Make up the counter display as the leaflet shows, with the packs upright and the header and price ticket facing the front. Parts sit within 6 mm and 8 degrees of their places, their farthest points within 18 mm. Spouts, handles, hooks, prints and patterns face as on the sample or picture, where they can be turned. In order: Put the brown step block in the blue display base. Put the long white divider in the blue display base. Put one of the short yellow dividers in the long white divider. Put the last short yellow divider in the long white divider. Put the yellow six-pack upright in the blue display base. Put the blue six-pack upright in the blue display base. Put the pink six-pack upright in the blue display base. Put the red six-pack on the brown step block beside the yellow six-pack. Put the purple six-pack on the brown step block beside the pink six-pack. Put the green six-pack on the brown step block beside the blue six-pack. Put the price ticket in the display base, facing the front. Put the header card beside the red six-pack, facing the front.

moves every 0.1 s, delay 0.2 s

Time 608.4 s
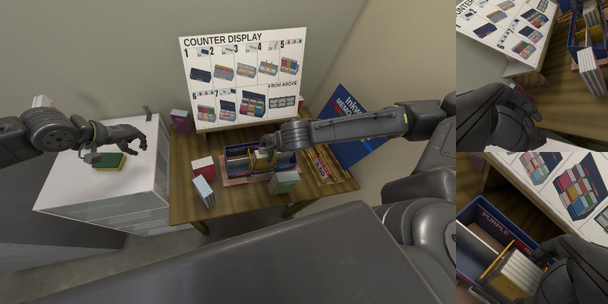C557 R535621325500599486482514597047t512510604i520569605m505569605r492535550l482534545e610548298 L430601315500600500444500417013t513473605i520448606m505448605r492466555l482468550e376536237 E485557

R500475498500499500500i500509500r500500502l500500501
R499470498500497500500m500506500l500500501
R496471499499493501500l500500501
R490475499498487502500r500500501l501500501e502488497
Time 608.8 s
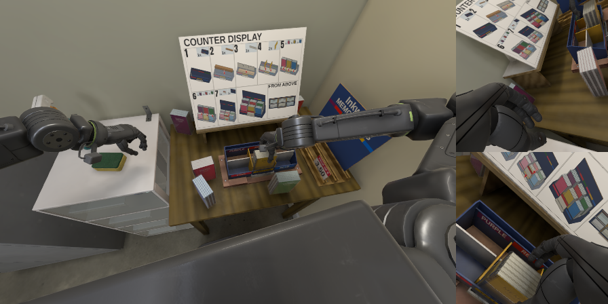C557 R535617325500599486482514597063t513502604i520577605m505577605r492534554l482533548e611546297 L430601315500600500444500417013t513473605i520448606m505448605r492466555l482468550e376536237 E485557

R484480500497481503500
R481483500497478503500l500500501
R479485499497478504500l500500501
R478487498496478504500
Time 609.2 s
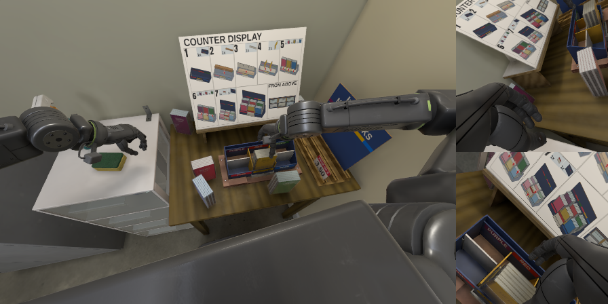C557 R532608325501599484469516594067t513499604i520579605m505580605r492534555l482533549e612543295 L430601315500600500444500417013t513473605i520448606m505448605r492466555l482468550e376536237 E485557

R477488497496478504500
R477489496496477504500
R477490495496477504500
R476491495496478504500
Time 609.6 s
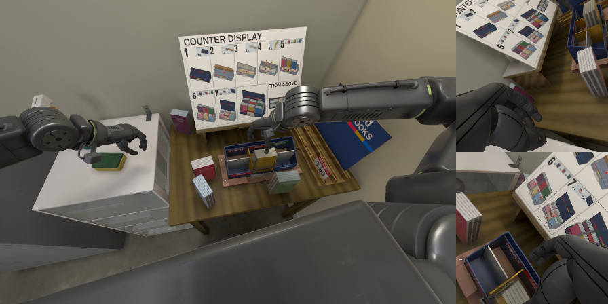C557 R524603324502598479444518581067t513499604i520579605m505580605r492534556l482533550e609540298 L430601315500600500444500417013t513473605i520448606m505448605r492466555l482468550e376536237 E485557

R476493493496478504500e482490516
R475494492496478504500e481492517
R475495491496478504500
R475496491496478504500
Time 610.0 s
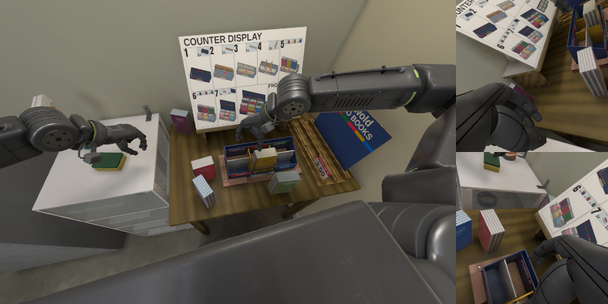C557 R516600322504597475424519562067t513499604i520579605m505580605r492534556l482533550e604538303 L430601315500600500444500417013t513473605i520448606m505448605r492466555l482468550e376536237 E485557

R475498490497478504500
R475500488497477504500
R475501487497477504500
R475503486496478504500
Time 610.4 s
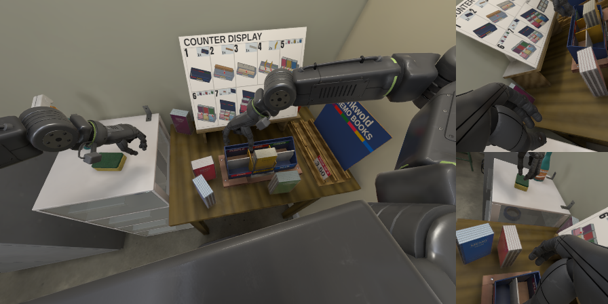C557 R508599319507596472410518539067t513499604i520579605m505580605r492534556l482533550e597536309 L431601315500600500444500417013t513473605i520448606m505448605r492466555l482468550e377536237 E485557

R476505485496478505500
R476506484496478505500e474510516
R477507484497478505500e473510515
R477509483497478504500
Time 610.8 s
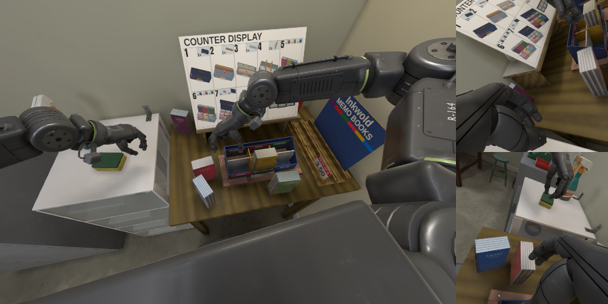C557 R499600315511595470402515512067t513499604i520579605m505580605r492534556l482533550e589539314 L431601315500600500444500417013t513473605i520448606m505448605r492466555l482468550e377536237 E485557

R478511482497477504500
R479512481497477504500
R479514480497478504500
R480515480498478504500
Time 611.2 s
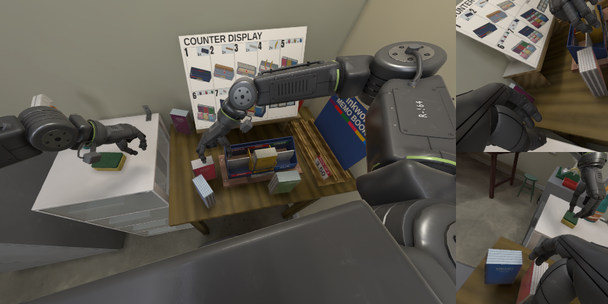C557 R491603309514594470402510484067t513499604i520579605m505580605r492534556l482533550e579542319 L431601315500600500444500417013t513473605i520448606m505448605r492466555l482468550e377536237 E485557

R481517479498478504500
R482519478497479504500e468521506
R484519480497481504500e471520504
R488518483498485503500e475515503
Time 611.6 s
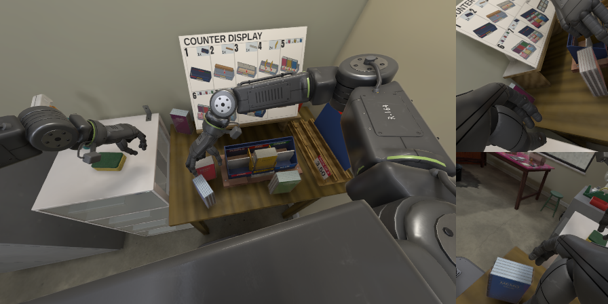C557 R484608302518594471409505458067t513499604i520579605m505580605r492534556l482533550e568549323 L431601315500600500444500417013t513473605i520448606m505448605r492466555l482468550e377536237 E485557

R493513488499490502500
R497507493
R500502496500498501500
hold
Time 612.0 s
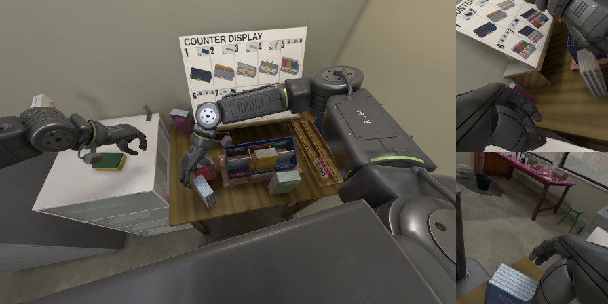C557 R479614296521594472419500441067t513499604i520579605m505580605r492534556l482533550e560555324 L431601315500600500444500417013t513473605i520448606m505448605r492466555l482468550e377536237 E485557

hold
hold
hold
hold
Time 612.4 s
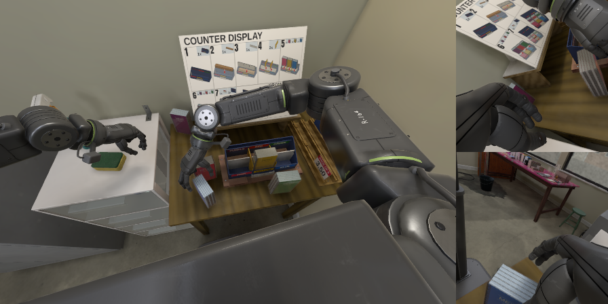C557 R479615296520594473420500440067t513499604i520579605m505580605r492534556l482533550e559555324 L431600315500600500444500417013t513473605i520448606m505448605r492466555l482468550e377536237 E485557

hold
R502500500
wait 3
R502508497t500504500i500497500m500497500
R503516496500501499500t500510500i500491500m500492500
R504523495t500513500i500488500m500488500
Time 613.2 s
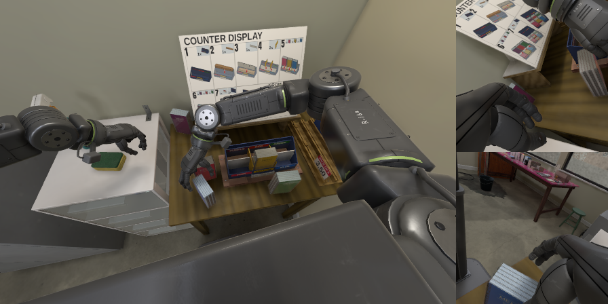C557 R479615296520594473420500440067t513499604i520579605m505580605r492534556l482533550e559556324 L431600315500600500444500417013t513473605i520448606m505448605r492466555l482468550e377536237 E485557

R504523496t500513500i500488500m500488500
R503517497t500511500i500488500m500488500
Rt500501500i500499500m500499500
Rt500505499i499498499m500499499r500500499l500500499
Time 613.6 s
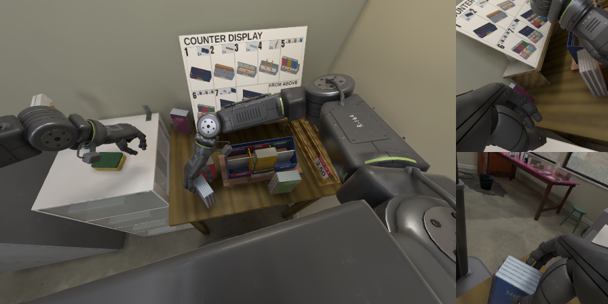C557 R480622295521594472420500441040t513513604i520565605m505566605r492534556l482533550e559559323 L431600315500600500444500417013t513473605i520448606m505448605r492466555l482468550e377536237 E485557

Rt500511498i499496499m500497498r500500497l500500498
Rt501515497i499492499m500493498l501500498
Rm500493499l501500498
Rt501514497i500492499r500500498l501501498
Rr500500498
